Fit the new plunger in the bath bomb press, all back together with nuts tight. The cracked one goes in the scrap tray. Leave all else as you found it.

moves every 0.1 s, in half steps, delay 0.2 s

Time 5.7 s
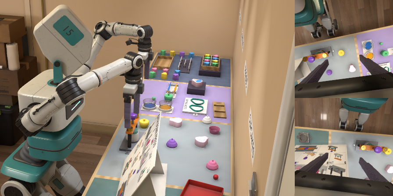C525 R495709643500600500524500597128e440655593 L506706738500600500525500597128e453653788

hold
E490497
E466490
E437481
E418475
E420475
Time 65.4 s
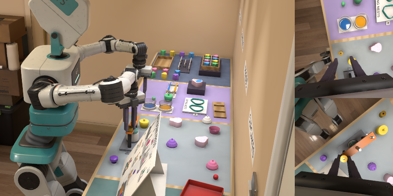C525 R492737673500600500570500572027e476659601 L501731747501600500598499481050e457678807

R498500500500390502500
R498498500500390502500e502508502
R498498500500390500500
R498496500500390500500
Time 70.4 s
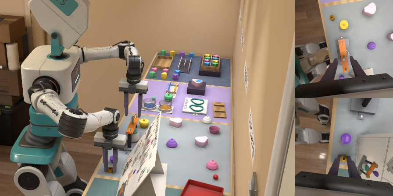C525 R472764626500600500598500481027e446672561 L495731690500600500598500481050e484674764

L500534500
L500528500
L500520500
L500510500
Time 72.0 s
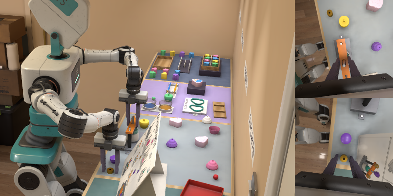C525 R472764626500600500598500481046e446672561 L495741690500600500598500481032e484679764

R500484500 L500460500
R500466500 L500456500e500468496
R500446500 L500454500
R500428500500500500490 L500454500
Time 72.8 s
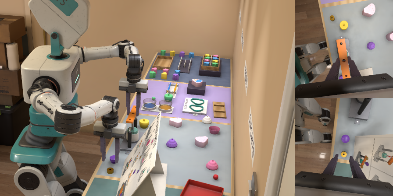C525 R473745627500600500598500481036e441665559 L495724690500600500598500481032e483669764

R537456599e589452583 L516490582
R539460607 L523516609
R537462611 L524528621
R537464611 L522528623
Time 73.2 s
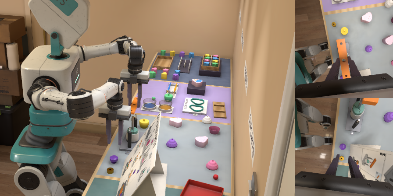C525 R479733644500600500598500481036e459654576 L497720703501600500598499481032e479669778

R539464609 L522526623
R539462609e543474605 L524526621e440514580
R537462609e533476607 L521526613e442510568
R535466605e525486603 L519522599e448508554
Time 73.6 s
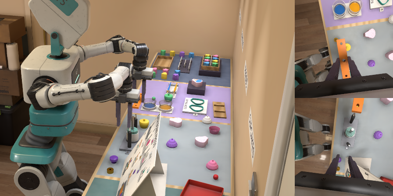C525 R487725668499600500598501481036e471648599 L503726731500600500598500481032e466674798

R528492581e518500581 L514516574
R520518553 L509508546
R511532524 L505504520
R504534506
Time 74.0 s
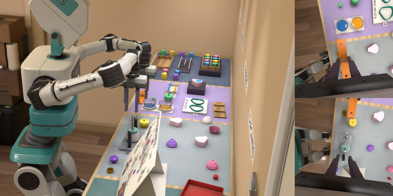C525 R494721689499600499598501481036e476648617 L506731750500600500598500481032e458676807

R500522500
hold
hold
hold
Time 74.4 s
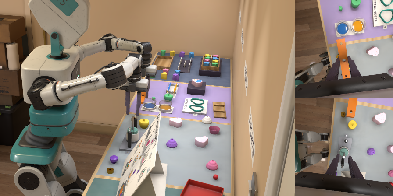C525 R495726690500600500598500481036e477650618 L507731751500600500598500481032e457676807

hold
R500516498
R500532498
R500542500
R498542500
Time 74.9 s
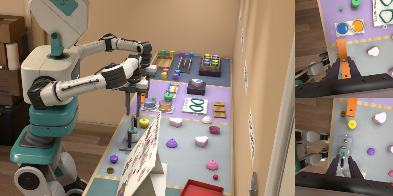C525 R495730690500600500598500481036e478652618 L507731751500600500598500481032e457676807

R498536500
R500526498
R500514500
hold
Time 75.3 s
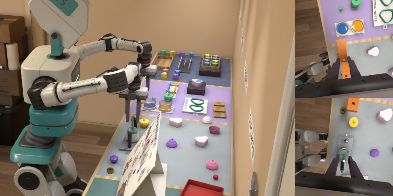C525 R495737690500600500598500481036e479655618 L507731751500600500598500481032e457676807

hold
R500498500500500500464
hold
hold
hold
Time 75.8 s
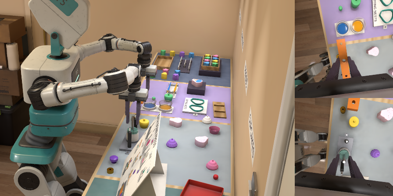C525 R495738690500600500598500481035e479656618 L507731751500600500598500481032e457676807

hold
hold
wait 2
R500486500
R500470500
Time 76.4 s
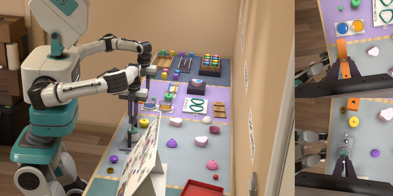C525 R495738690500600500598500481011e479656618 L507731751500600500598500481032e457676807

R502460500
R502456498
R508448490500504500500
R517446473498508500500
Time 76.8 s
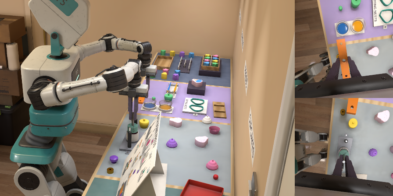C525 R495730690500600500598500481011e478652617 L507731751500600500598500481032e457676807

R538466441500514500500
R561486410500522500500
R567498400500524500500e486504436
R559498410498522500500e487502450
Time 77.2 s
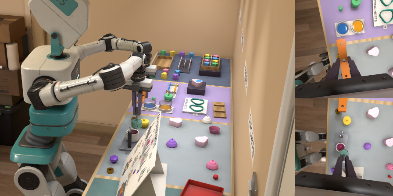C525 R503722678500600500596500471011e475650608 L507731751500600500598500481032e457676807

R544496435498516500500e489502468
R527498459498510500500
R513500482
hold
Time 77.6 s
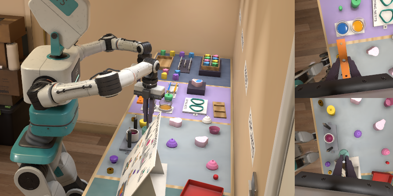C525 R513722663499600500591501459011e473651600 L507731751500600500598500481032e457676807

hold
hold
R498498500 L500498500
R498488500e500488496 L500488500e500488500
R500472500e500472498 L500472500e500472500
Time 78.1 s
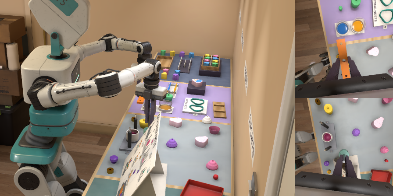C525 R514722662500600499591500458011e473651600 L507731751500600500598500481032e457676807

R500460500e500460498 L500460500e500460500
R500458500e498458498 L500458500e500458500
R500466500e498464498 L500466500e500464500
R500482500e500482500 L500482500e500482500
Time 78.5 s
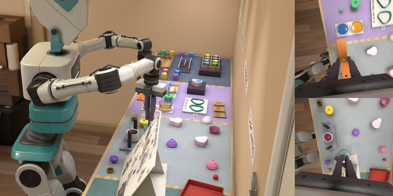C525 R514715662500600499591500459011e473643600 L507724751500600500598500481032e457668807

hold
hold
hold
hold
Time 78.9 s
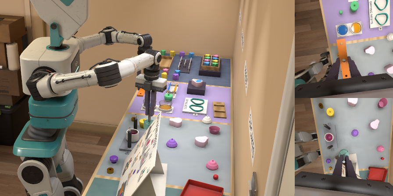C525 R514712662500600499591500458011e473641600 L507721751500600500598500481032e457666807

B502500502
B511500514
B525501532
R504502504 L502502504 B537501547
B542502552
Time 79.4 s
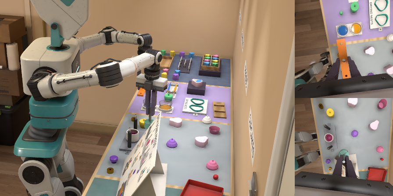C525 R517712665500600500592500461011e482641603 L507720754501600500599499484032e457666810

B539502548
B528501535
L496496497500500500500 B512500516
R497496495502500498500 L497496495
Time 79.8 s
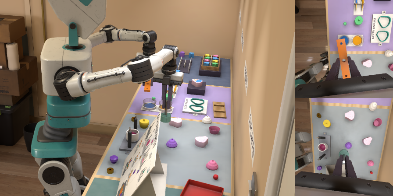C525 R537712685499600499597500475011e509641618 L514721772500600500600500499032e455666818

hold
hold
hold
hold
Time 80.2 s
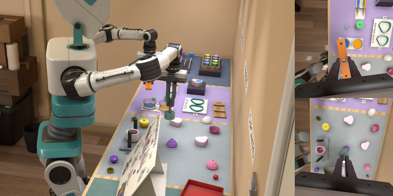C525 R538712687500600500597500477011e509641617 L514721773500600500600500500032e455666818

hold
R503500482
R510504463
R519508432
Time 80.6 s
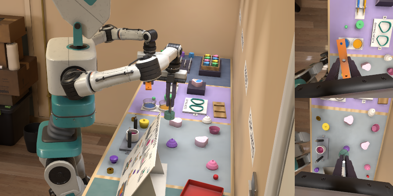C525 R538712687500600500597500477011e509641616 L514721773500600500600500500032e455666818

R526510405500498500500
R530512387
R532514380
R534514376498498500500e466514425
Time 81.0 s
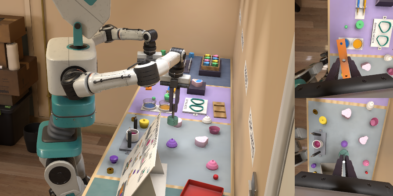C525 R543714670500600500597500477011e506644601 L514721773500600500600500500032e455666818

R534512376e464514433
R534510376500498500500e465518440
R534512376e466518448
R534514376498498500500
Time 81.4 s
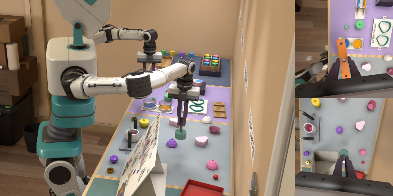C525 R550717642500600500598500479011e498648586 L514721773500600500600500500032e455666818

R534514376
R534512378498498500500
R534514378
R534514376
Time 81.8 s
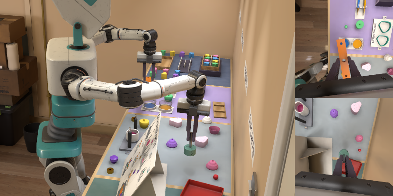C525 R558720615500600500598500480011e492653577 L514721773500600500600500500032e455666818

R531518383500498500500
R521538420e502512500
R512556461
R506554489
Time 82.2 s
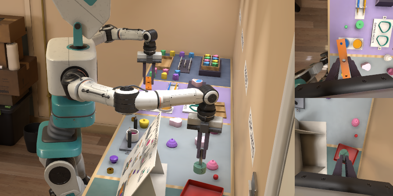C525 R565724589499600501598501481011e491656576 L514721773500600500600500500032e455666818

R502542500
R500522502
hold
hold
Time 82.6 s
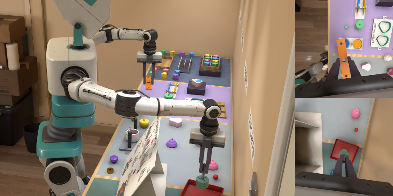C525 R566735586499600500598501481011e492659576 L514721773500600500600500500032e455666818

hold
hold
R500510500
R500524500
R500532500
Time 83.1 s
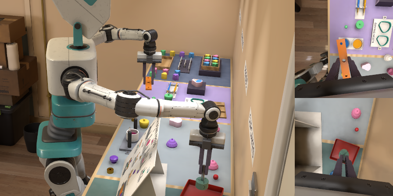C525 R566736586500600500598500481011e492660576 L514721773500600500600500500032e455666818

R500534500
R500532500
R500530500
R500524500
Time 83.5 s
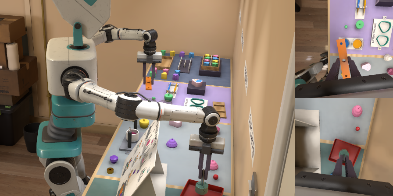C525 R566743586499600500598501481011e493663576 L514721773500600500600500500032e455666818

R500518500500500498525
R500510500
hold
hold
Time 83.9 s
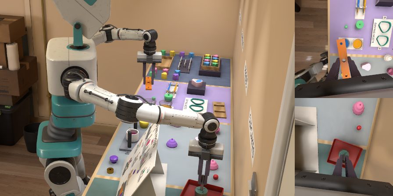C525 R566748586500600500598500481011e493664576 L514721773500600500600500500032e455666818

hold
hold
R500496500
R500484500
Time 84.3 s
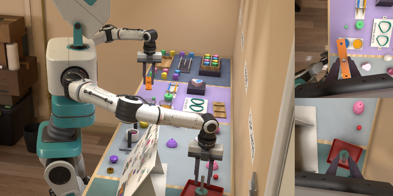C525 R566748586500600500598500481036e493664576 L514721773500600500600500500032e455666818

R500468500
R498446500
R500428498498502500500
R502428490498514498500
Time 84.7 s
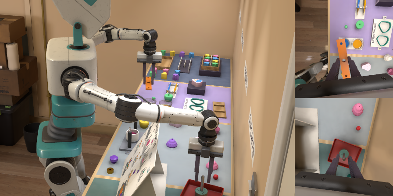C525 R566741586500600501598500481036e492662576 L514721773500600500600500500032e455666818

R506442479499528496500
R511472459497554491500e487482492
R515498444496578485500
R517510436499586482500
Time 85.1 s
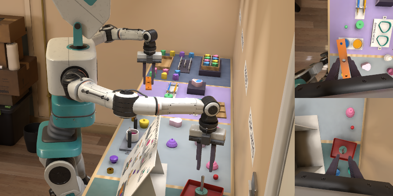C525 R567729581504600498591495459036e489657574 L514721773500600500600500500032e455666818

R517512436503586480500
R517512436506586479500
R517510436506588479500
R517510436508586477500
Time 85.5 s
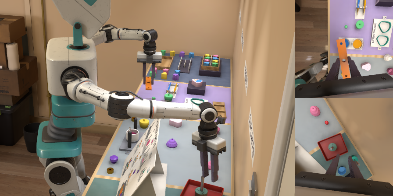C525 R571731567516598493545486412036e485659570 L514721773500600500600500500032e455666818

R516510438510584475500
R514508441512578476500
R514506450514568478500
R510506463511548484500
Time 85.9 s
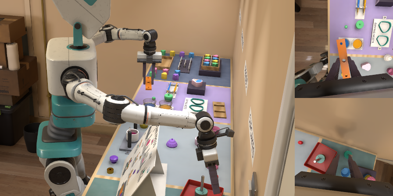C525 R574733554527596487482492402036e481661567 L514721773500600500600500500032e455666818

R506504477506530489500
R502500488501514494500
R501500496500504498500
hold
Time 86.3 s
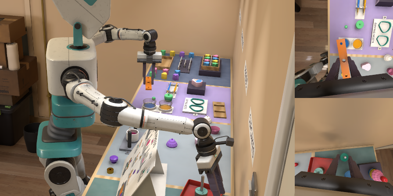C525 R575734548532594485457500410036e480662566 L514721773500600500600500500032e455666818

hold
hold
R503506492
R505516485
R504534488e511502508
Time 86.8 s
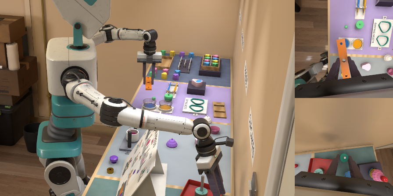C525 R576734547532594485456500410036e480663566 L514721773500600500600500500032e455666818

R501548496
R500546500
R500542500
R500530500
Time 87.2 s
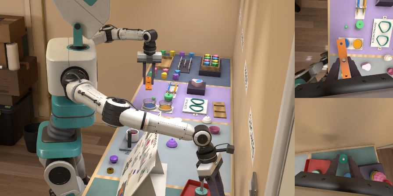C525 R576742545532594485457500410036e482664568 L514721773500600500600500500032e455666818

R500522500
R500512500
hold
hold
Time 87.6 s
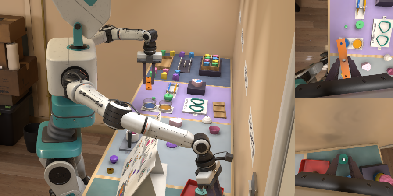C525 R576749545532594485456500410036e483666568 L514721773500600500600500500032e455666818

R500498500500500500464
hold
hold
hold
hold
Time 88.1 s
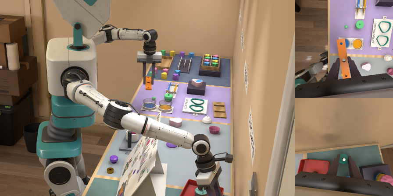C525 R576749545532594485456500410012e483666568 L514721773500600500600500500032e455666818

hold
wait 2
R500484500
R500466502
R497446504
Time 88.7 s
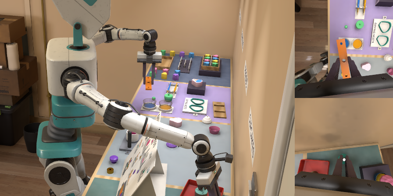C525 R576748545532594485456500410011e483666568 L514721773500600500600500500032e455666818

R495430505
R490408511
R487394520
R486402538500496500500
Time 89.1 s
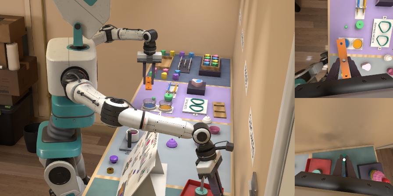C525 R575732547532594485457500410011e479661566 L514721773500600500600500500032e455666818

R486422559500494502500
R488452585500490502500
R490478610502486502500
R492492622502484500500e507486505
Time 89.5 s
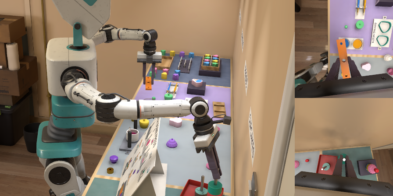C525 R572715560532594486461499408011e476657564 L514721773500600500600500500032e455666818

R491498628502484500500
R491500630502484500500
R491502630502482502500
R491502630502482502500
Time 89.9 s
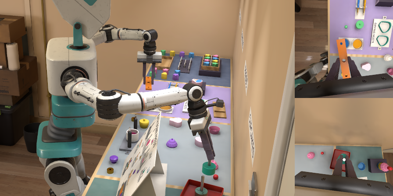C525 R570714587534594490472500404011e478655566 L514721773500600500600500500032e455666818

R491500630500482500500e536480530
R489498630500484498500e537476534
R489498628502484498500e542480541
R486500625502484500500e543482546
